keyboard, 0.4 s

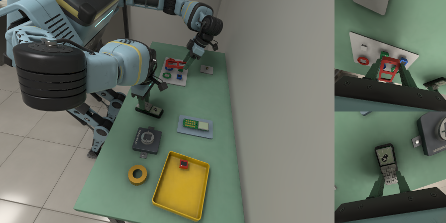R -49 516 497, 1 100 -1, -35 0 -94, 33. L 136 482 757, -37 93 3, -6 1 -100, 50. Base. Camera 1313, 6 75 66, 100 -9 0

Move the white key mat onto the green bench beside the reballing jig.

R> a34 r6 s54 x3 L> x5
